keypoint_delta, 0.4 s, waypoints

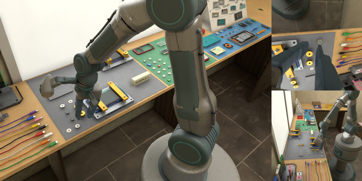R -171 710 606, -20 98 -7, -93 -21 -31, 26. Base. Camera 760, 4 68 73, 100 -6 0

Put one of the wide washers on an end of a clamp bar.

R479520474499501499498500504 B500500500
